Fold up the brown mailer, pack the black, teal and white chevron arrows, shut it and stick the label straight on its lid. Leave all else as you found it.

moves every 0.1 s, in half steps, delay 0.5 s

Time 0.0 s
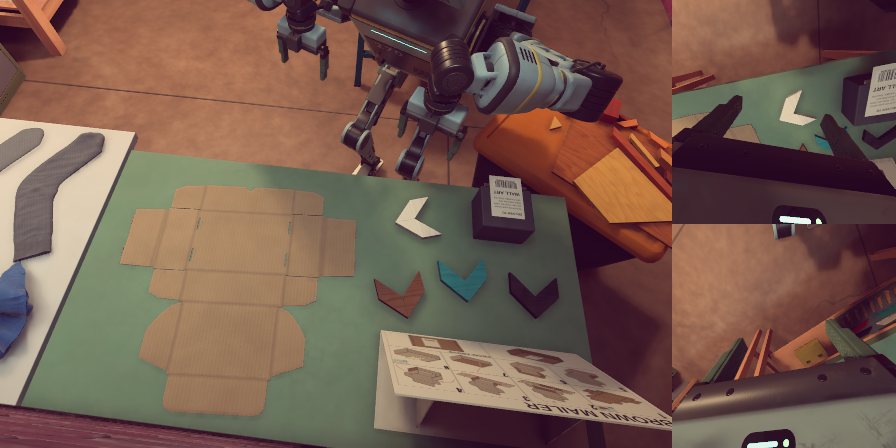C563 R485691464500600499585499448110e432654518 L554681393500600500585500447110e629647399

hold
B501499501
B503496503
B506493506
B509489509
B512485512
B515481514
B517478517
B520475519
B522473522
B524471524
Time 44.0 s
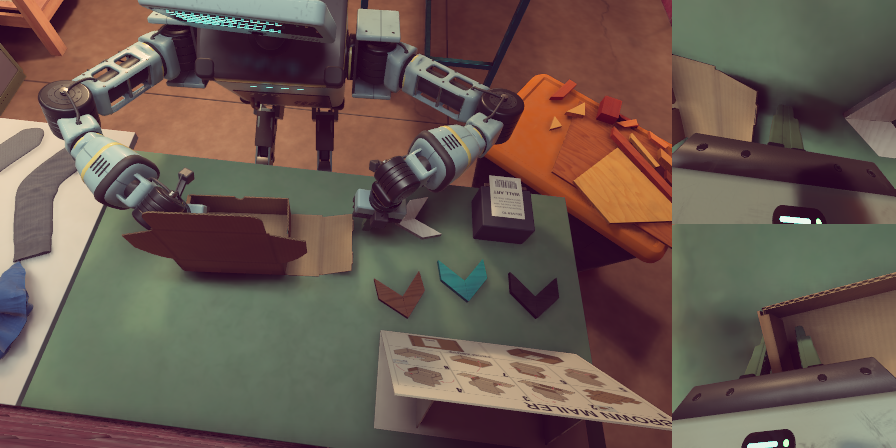C563 R421719367502591541600501494032e367663400 L522721362479598501598521494000e596674408

L469472500500500518500
L463470502500500513500
L462474501501500512500e490490488
L460476500500500509500e486488484
L457474501499500502500e476486475
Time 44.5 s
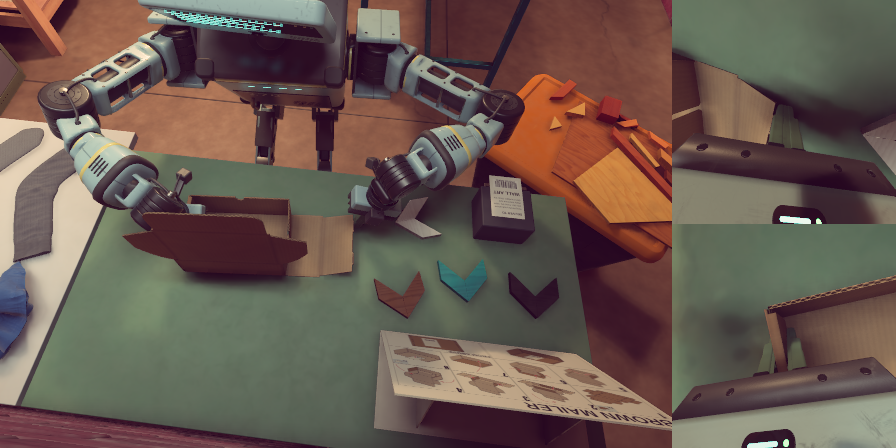C563 R420719367502591541600500496009e366663400 L516720364466594502594535496000e597676409

L453468501500500496500e464478465
L449460500501500494500e460468463
L446458501500500496500
L442460501
L439468502499500497510
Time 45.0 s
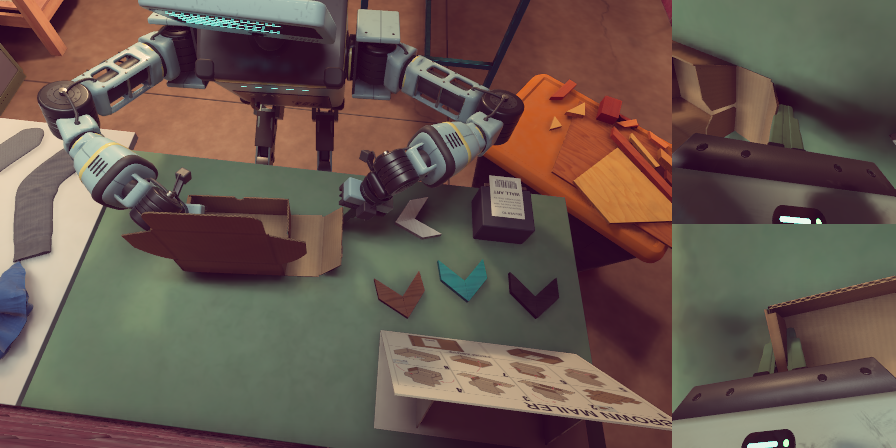C563 R420719367502591541600500496009e366664400 L507712364454589502589546496000e595675407

L439478502501500494507
L445490500499500488521
L453500500499500479500
L458508500498500472531e425460470
L462512500499500470500
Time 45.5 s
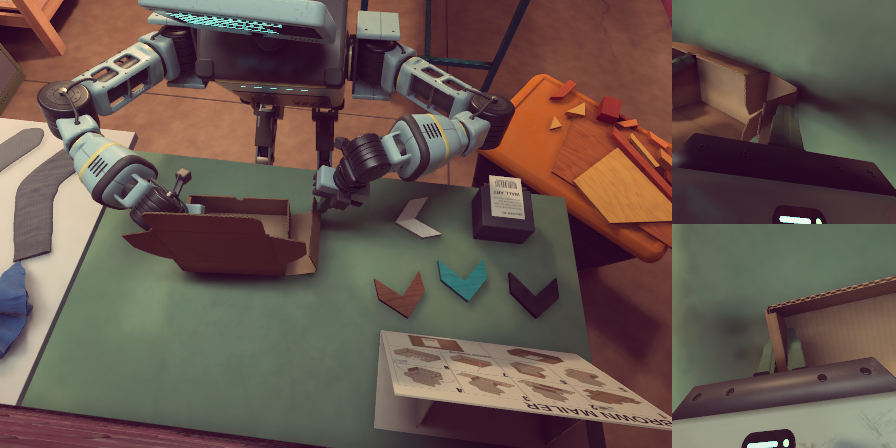C563 R420719367502591541600500496009e366664400 L494702365458591502590542496000e585667398

L469518500498500472525
R499502502502498501500 L482524500
L492528498501500498512
L496534500505498504500
L491536500510498503493
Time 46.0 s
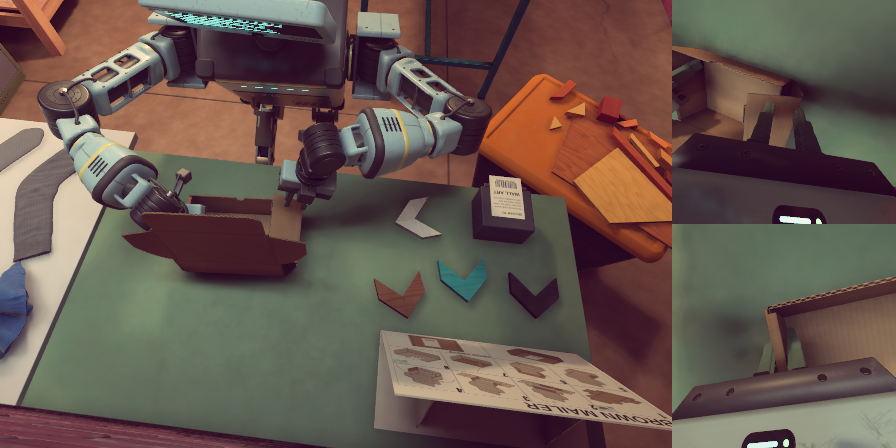C563 R420719367502591541600500495009e366664400 L480699365472596502596528496035e568659389

L491532500517500493500
L496528500522502482488
L502528501526504475500
L506528501527504473492
L509528500527504480500
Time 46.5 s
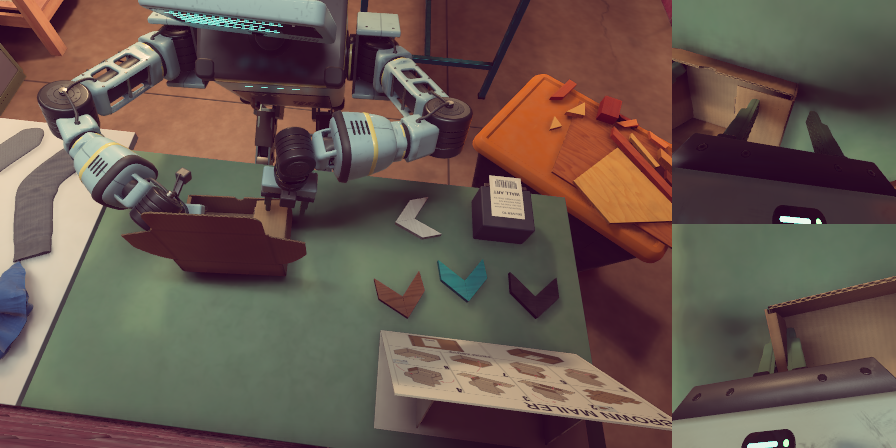C563 R420719367502591541600500495009e366664400 L475705366482598502598518496066e559659386

L512526499529502490491
L515522501528500493500
L515516501523500493491
L515514501514500494500e490504497
L516510499505500494480e502500501
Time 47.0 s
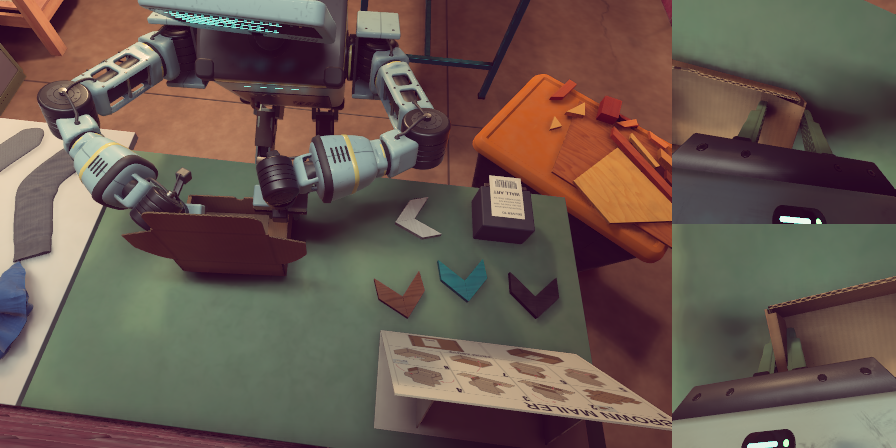C563 R420719367502591541600500496009e366664400 L474713366498598522600503497044e548662381

L512510499e502498501
L509510500e504504500
L505512498
L507514499
L509520500501500489500
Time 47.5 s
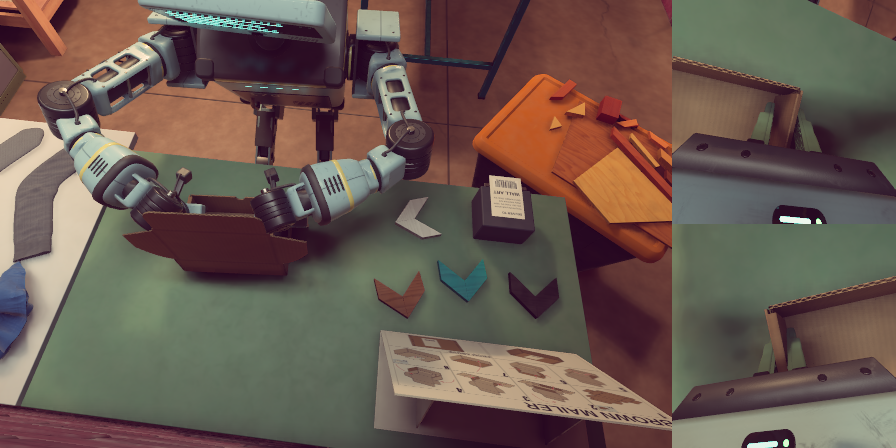C563 R420719367502591541600499496009e366664400 L476717366504591542600497496027e542667380

L513528502503500486500
L516532503504500482500
L518536504506500478504
L522538504504500478500e479502497
L522538504504500478500e483500498
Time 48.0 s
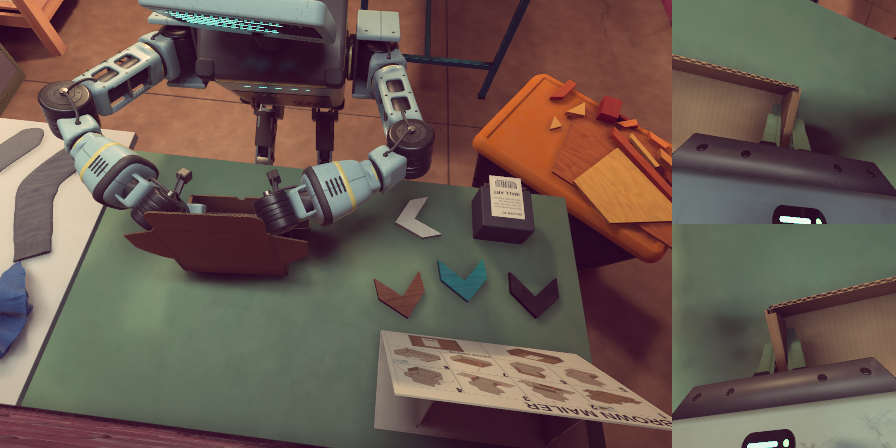C563 R421719367503591541600499496009e366664400 L477718366504590543600498496009e543668380

L522538504503500479490e485500499
L522540504504502482508e489504499
L522540504505502485500e492508498
L522540506e489518495
L521536508508500488500e494518495
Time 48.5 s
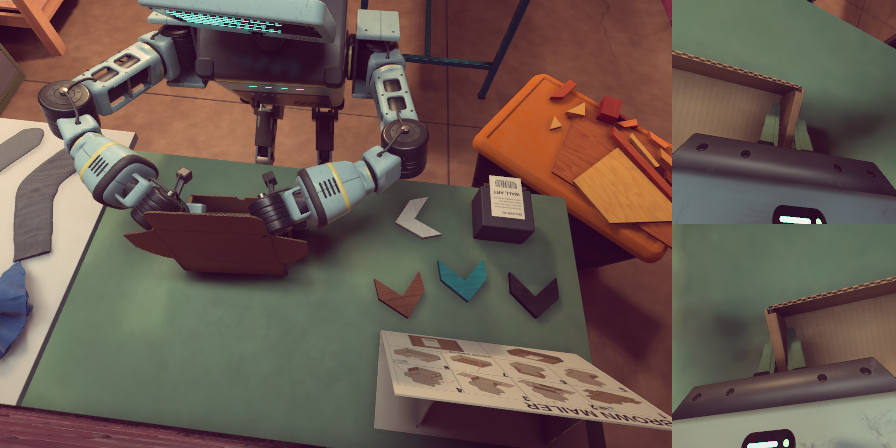C563 R421719367503591541600499496009e366664400 L478718366510589544600491497013e540667379

L521538508511500487510e491518496
L520540510513500486500
L514538511516498490500
L512538512
R495502497 L510536512517498497505
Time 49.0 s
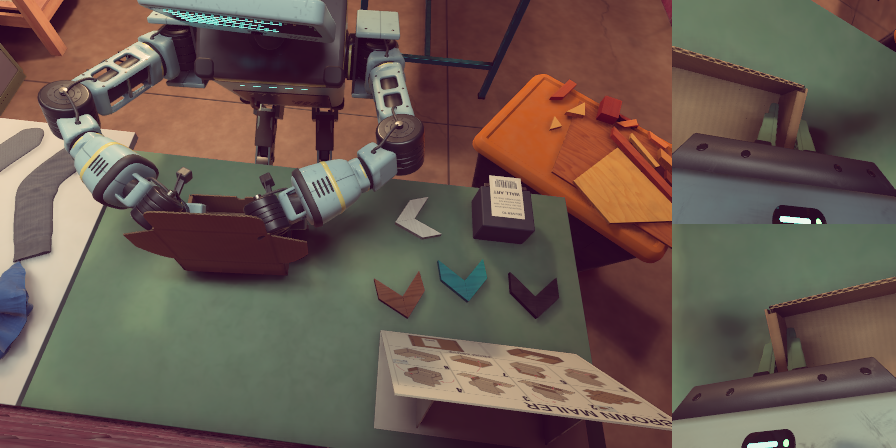C563 R421719367503591541600499496009e366664400 L478719366514589544599486497017e538665380

L505528509512500508500
L499518506507500517500
L497508505507500523500
L496502505506498525500
L498502504507498517500
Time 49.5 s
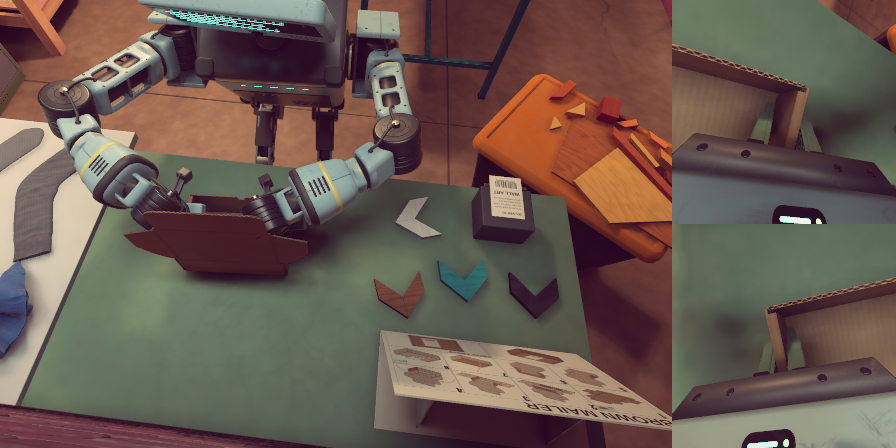C563 R421719367503591541600499496009e366664400 L479720366518589543598482496027e536664380

L501502503507498508500
hold
hold
R497502501502500501523
hold
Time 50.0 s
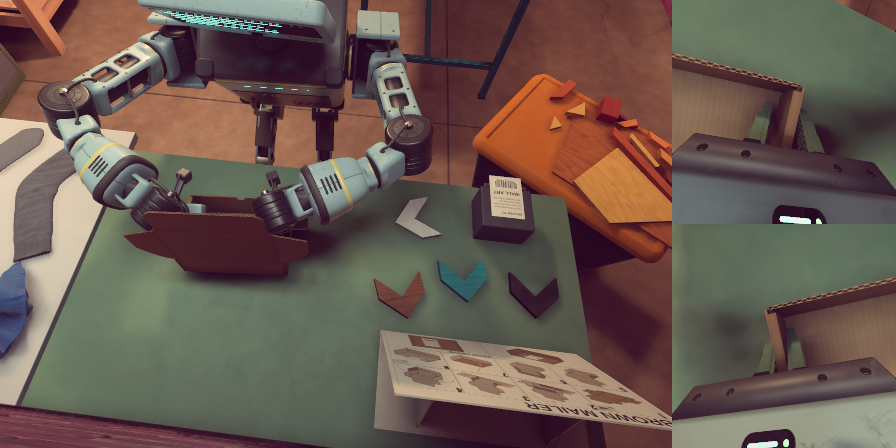C563 R420719367502591541600499496009e366664400 L478720365505592540600496495032e543665380

R497502501
hold
R499496497 L501498498500498500500
R501470489493502501500 L501470489493498501500
R501438480484500501500 L500438482486498502500
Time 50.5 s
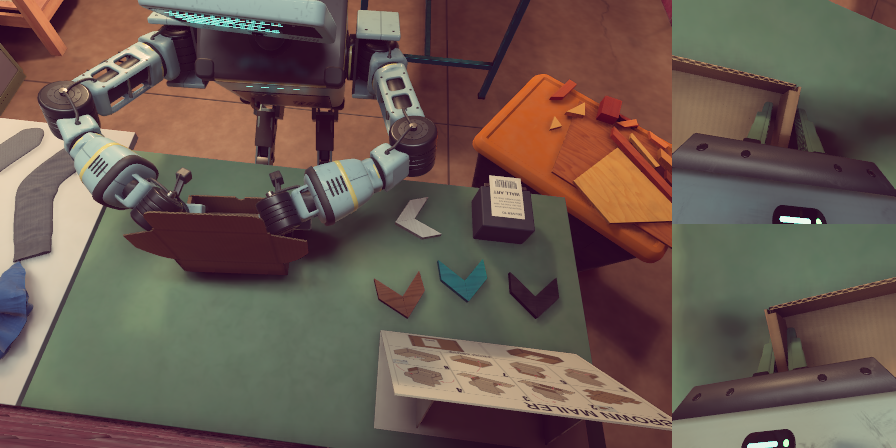C563 R420719367502591541600499496017e366664400 L477720366502591541600500495032e544666380

R502422479473500500500e496450518 L500420482477500502500
R501422480468500502500e490446526 L499420484468500502500e513438520
R496428485462500501500e480450532 L503424486462500501500e521436526
R495436491462500501500 L503434490462500501500e523442527
R497458496475500501500 L503458495475500501500
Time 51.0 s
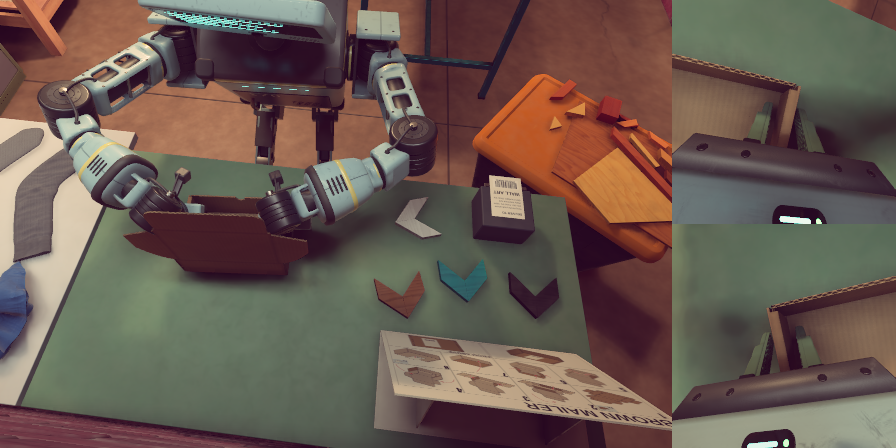C563 R420716366502592540600500496032e366662400 L477718365502592539600499496032e544665380

R501478498 L501478498
hold
hold
hold
hold
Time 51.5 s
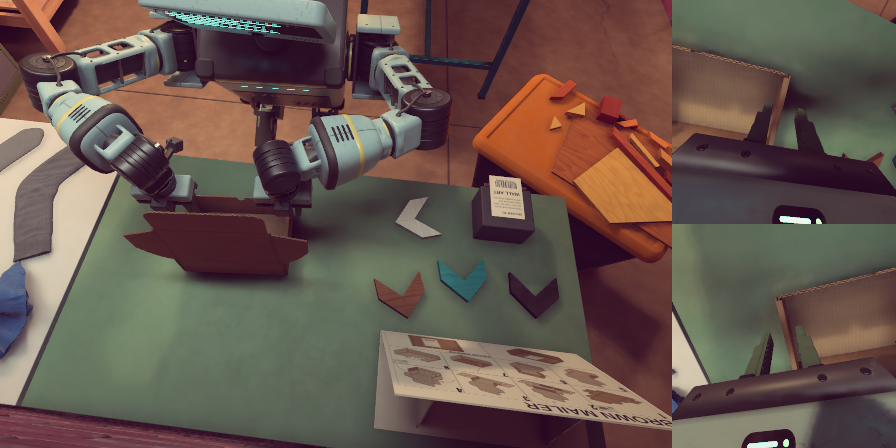C563 R419697362501599511600500496032e363650407 L478698361501599511600500496032e548650386

hold
hold
L501500503
hold
hold
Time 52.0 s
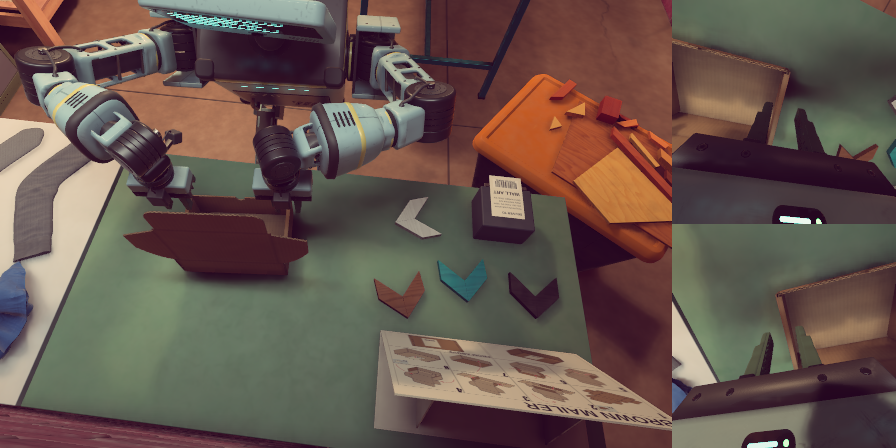C563 R419694362500600507600500496032e362648408 L478695360500600507600500496032e549648387

hold
R500494500e496516494 L499494502e501512494
R502480501e495536482 L499480502e501528485
R502464501e500538478 L500464500e495530482
R500452500e505528480 L501454498498500499500e491520487
R500452500e511518483 L500454500e487512489
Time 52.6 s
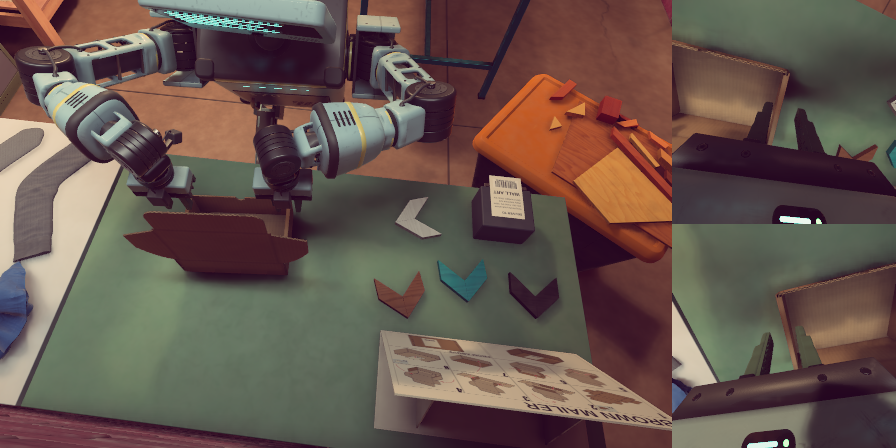C563 R420694362500600507600500496032e362648408 L478695361500600507600500496032e549648387

R500460500e513510486 L500458500500500500500e488504492
R503476499e512510490 L498474499e489506495
R501492498e506510496 L499492497e487514494
Re502508496 Le494514495
hold
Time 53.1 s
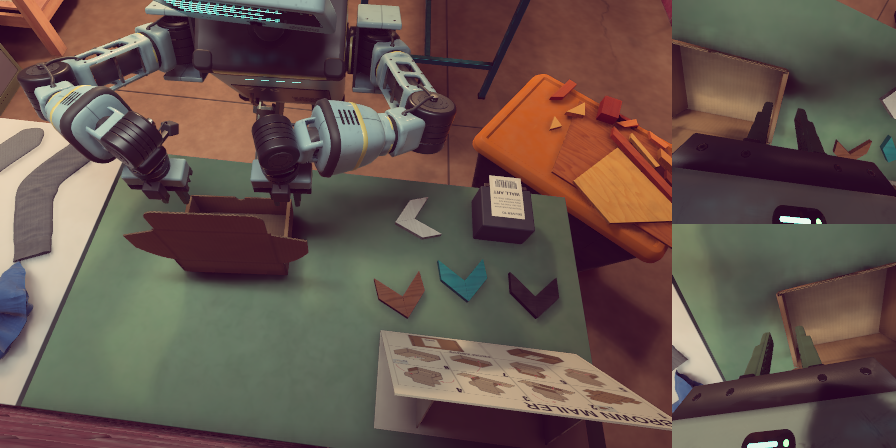C563 R419686362500600507600500496032e362655404 L478687361500600507600500496032e548652384

L499498502500500500500
hold
L500500500 B498500500
B490500500
B479500500
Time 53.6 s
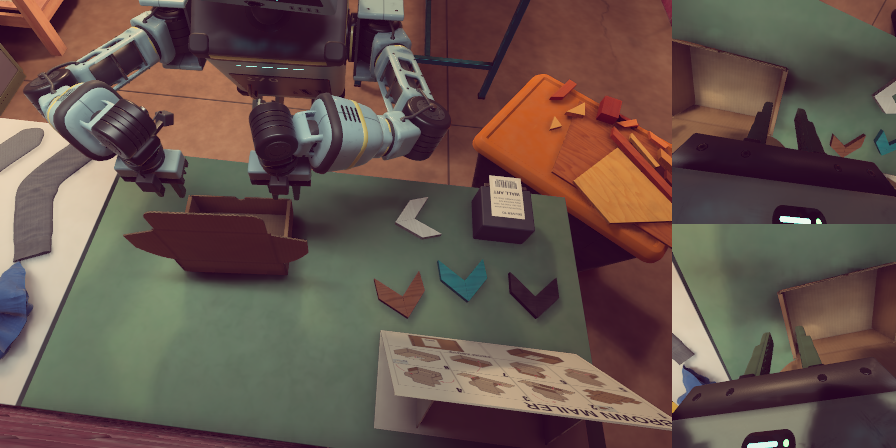C563 R419681361500600507600500496032e365657402 L478682361500600507600500496032e546655382

B475500500
B482500500
hold
hold
hold
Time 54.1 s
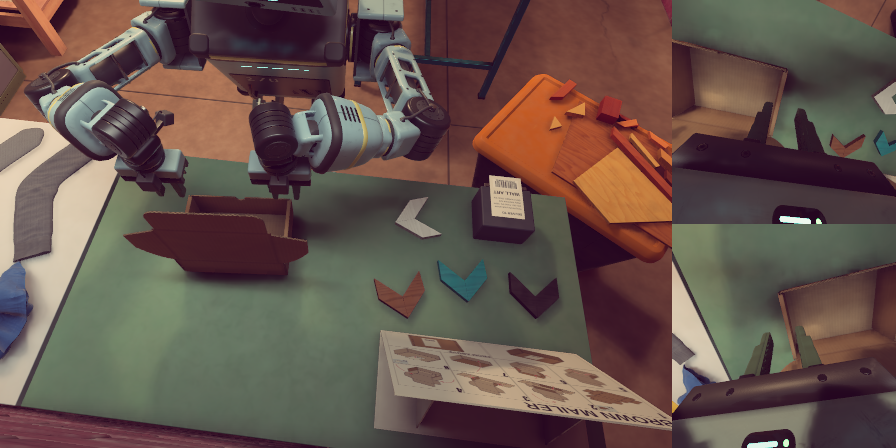C563 R419681362500600507600500496032e365657403 L478682361500600507600500496032e546655384

hold
hold
hold
hold
L545512480498488499504e545478513
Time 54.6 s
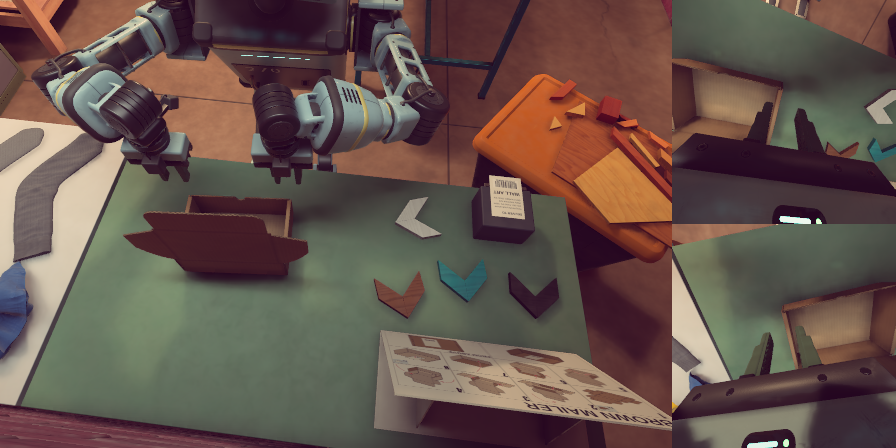C563 R420681370500600507600500496032e365657411 L479682369500600507600500496032e546655391

L593522460498476499508e588458529
L617524450497470501500e598460536
L612524452497470501504e583490531
L610524451498470499500e571508528
L612528452499470497503
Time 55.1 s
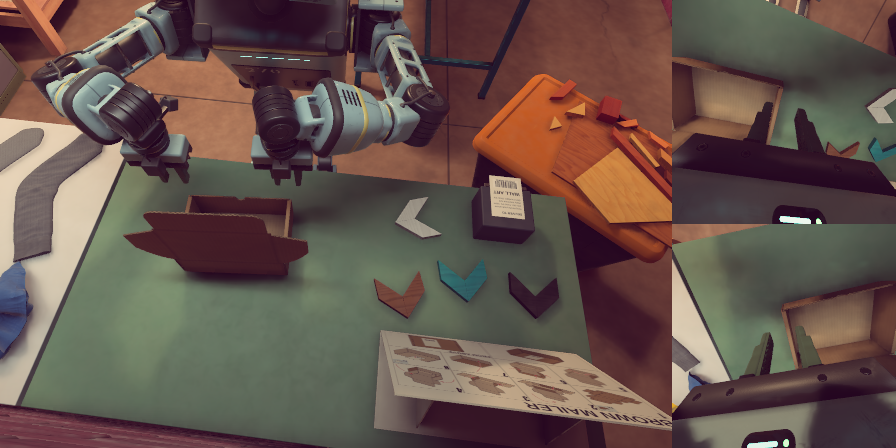C563 R420681370500600507600500496032e365657410 L479681369500600507600500496032e546655391

L611526454499470497500
L609526453496470498504
L610526451496472498500
L609526453496472498504
L609526453498470499500
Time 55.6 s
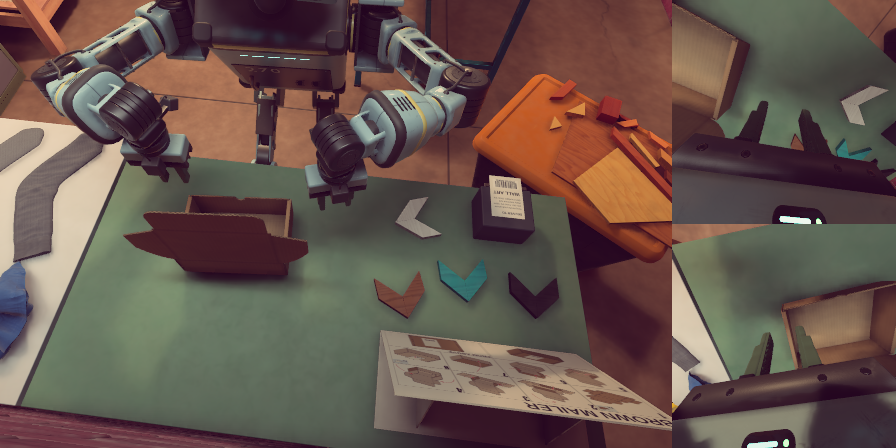C563 R420681370500600507600500496032e365657411 L506688357499600505598500521044e568650399

L612528452498470499507e519510511
L609526453496470498500e514508509
L607528454497472496500e504510502
L593544459497476496500e499514497
L576556468496480498500e497520492
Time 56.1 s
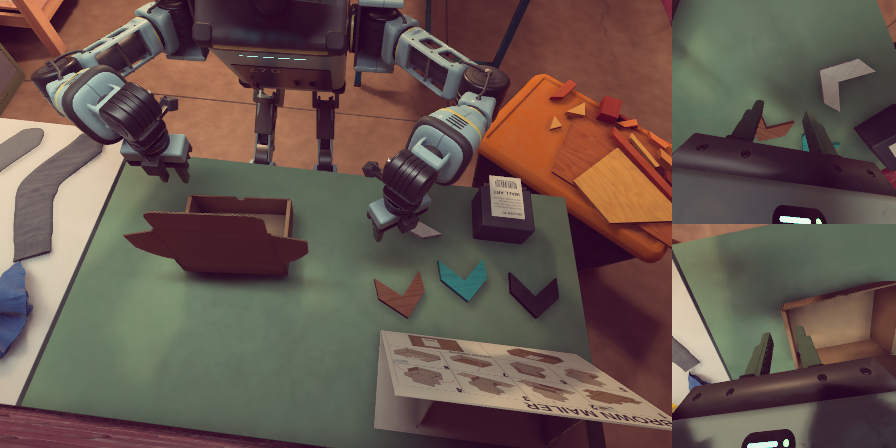C563 R420681370500600507600500496032e365657411 L536695344499600503588500547055e580655405

L543544481498488499500
L515518492
hold
hold
hold
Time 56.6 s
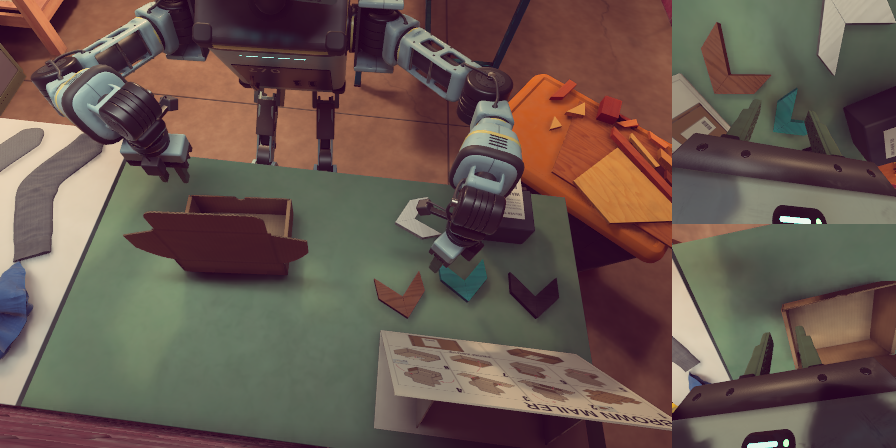C563 R420680370500600507600500496032e365657410 L564704332500600501573500568062e583658406

hold
hold
hold
L497498501
hold
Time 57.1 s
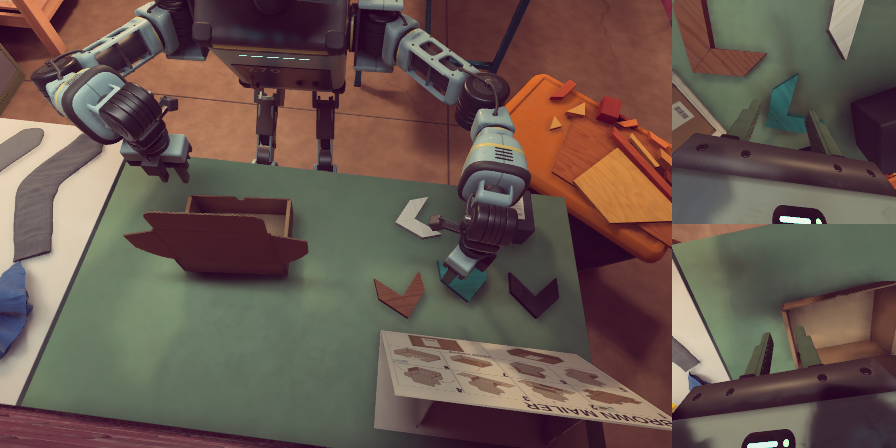C563 R420681370500600507600500496032e365657411 L570709329500600500569500572062e582661405

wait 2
L502520492
L503542486
L502556487
L502554496
L502542501
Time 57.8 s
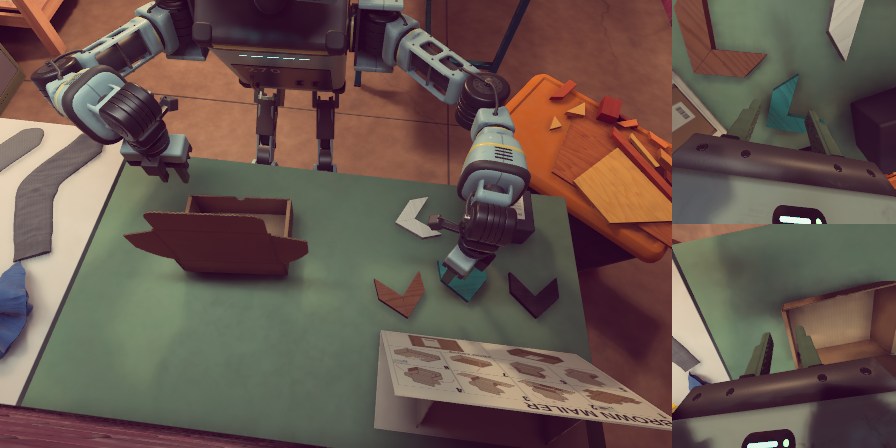C563 R420681370500600507600500496032e365657411 L569709329500600500569500572062e582661406

L500526500
L498512499
hold
L500500500
L500500500500502500464
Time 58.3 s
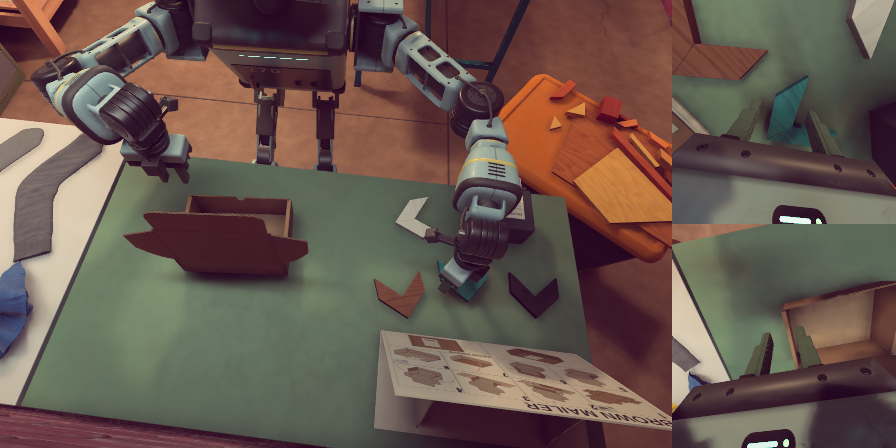C563 R420681370500600507600500496032e365657411 L570720327500600500569500572062e581665404

hold
L500500500500500500500
hold
hold
hold
hold
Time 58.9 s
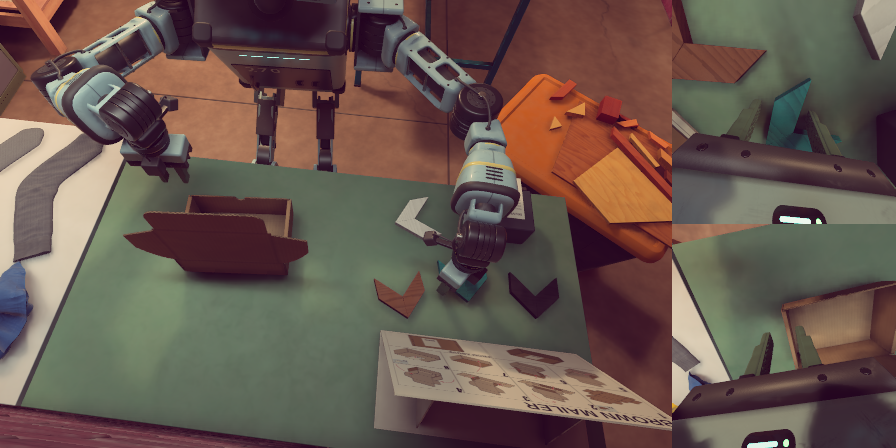C563 R420681370500600507600500496032e365657411 L570723327500600500570500572062e581667404

hold
L500490500
L500474500
L500454500
L500438500
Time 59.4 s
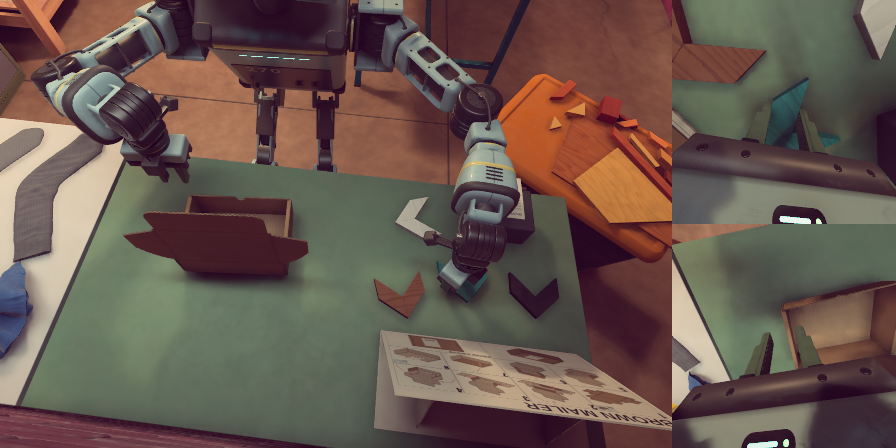C563 R420681370500600507600500496032e365657411 L570723327500600500570500572034e581667404

L500444500
L500472500
hold
L500502500
hold
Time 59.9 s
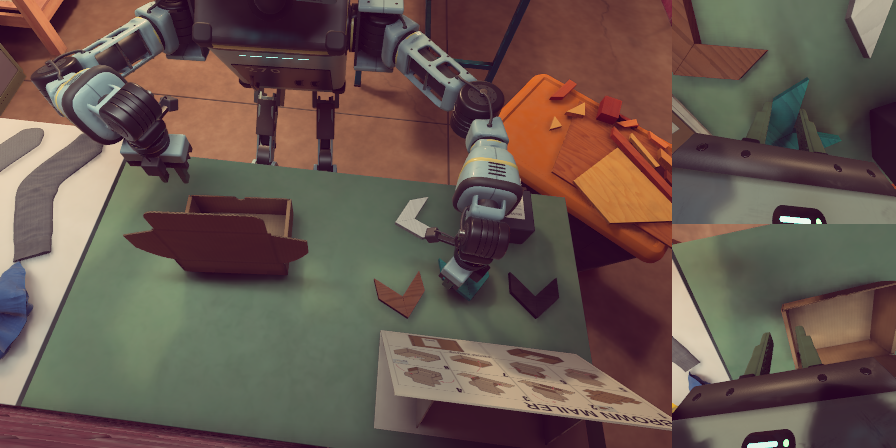C563 R420681370500600507600500496032e365657411 L570718327500600500570500572034e581665404

R484500501e488494507 L474490512500508500500
R456500503 L429472532500520500500
R435498506 L395458547500530500500
R428500507e448458548 L383454552500532500500e505494504
R445500504e458450544 L384456551502532501500e495478497
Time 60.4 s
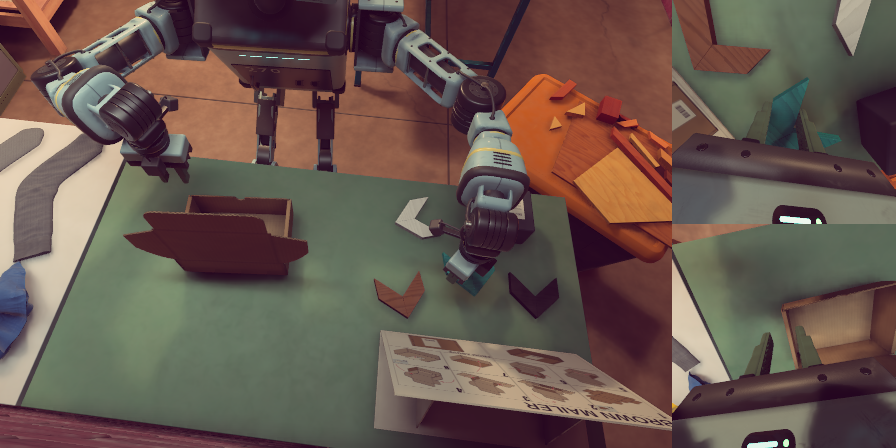C563 R420681370500600507600500496032e365657411 L570710327500600500570500572034e580662404

R472498502e480476523 L386460551502534501500e484470492
L383464550502536501500
L379480548502536501500
L377488547502536501500
L377490547499536502500
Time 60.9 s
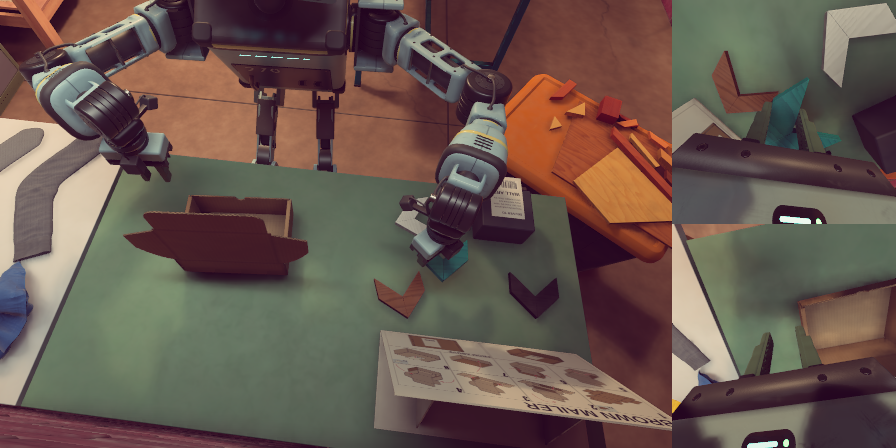C563 R408681371500600507600500496032e357653417 L551703336500600499582500557034e583659406

L377492547499536502500e441488471
L375494546500536500500e432486471
L374494548500536500500e423486471
L377492547500536500500e418486476
L377494547502538501500e413492478
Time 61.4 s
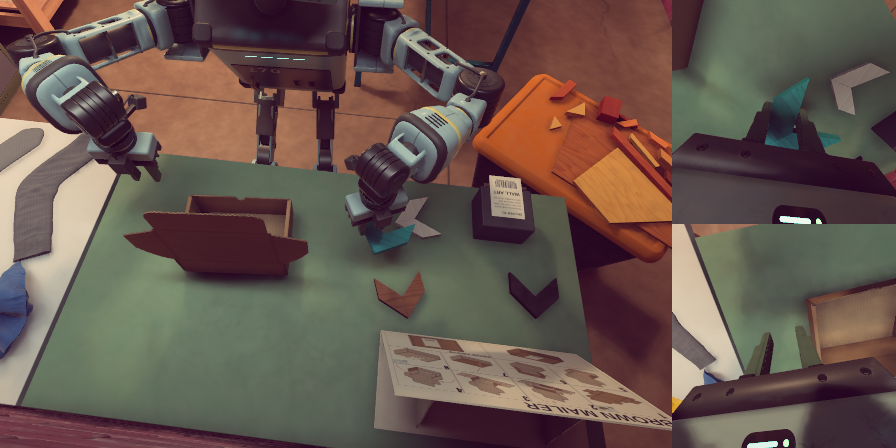C563 R405681371500600507600500496032e354650420 L519695350500600500596499528034e575654402

L378494545502536501500e404490482
L377498529499536502500
L376514504500540500500
L387520472500540500500
L405530447499536502500
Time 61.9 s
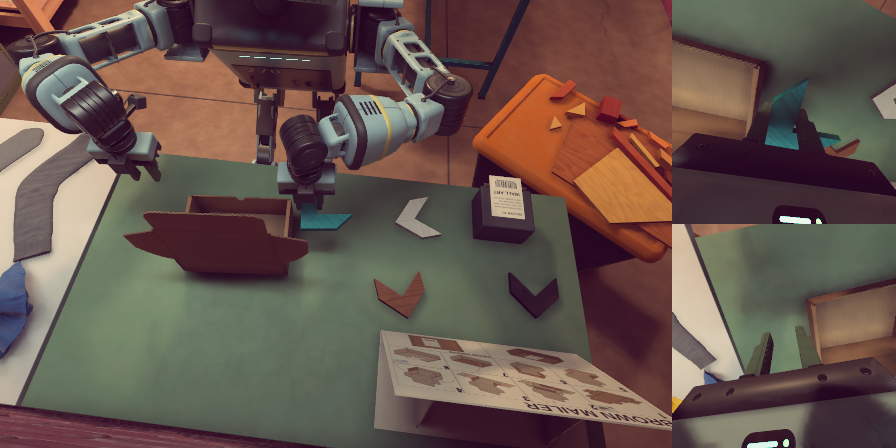C563 R405681371500600507600500496032e355651420 L486694363501600500600499494034e556651394

L427530440499530502500
L459520460
L486508482497504501500
hold
hold
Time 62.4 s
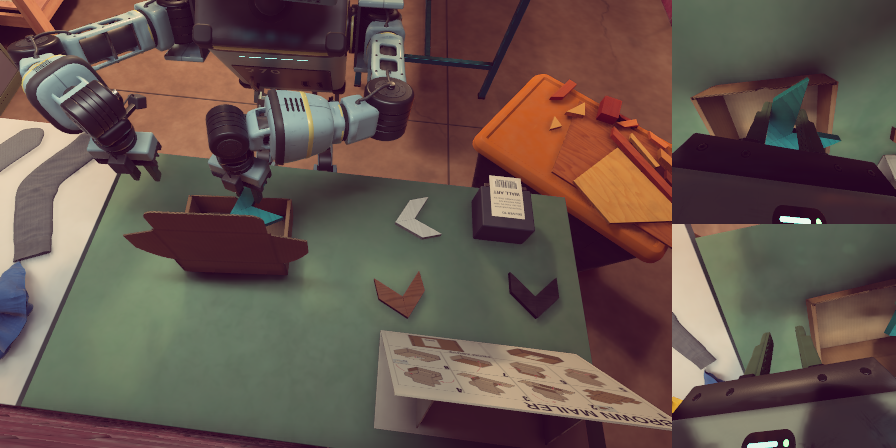C563 R405681371500600507600500496032e355651420 L453695367501600501591500459034e526651391

hold
hold
hold
hold
R500498500
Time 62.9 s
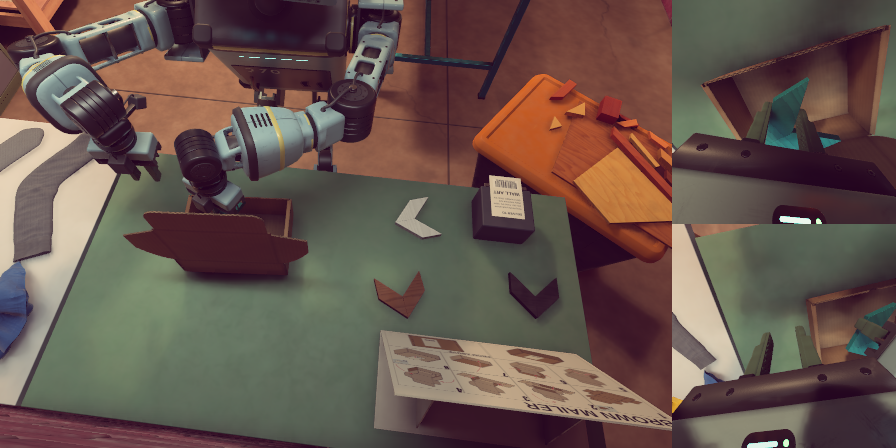C563 R405681371500600507600500496032e355651420 L443700359500600500585500447034e512654393

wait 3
L500540500
L500582500500502500500
L498600499
L498590499
L498564499
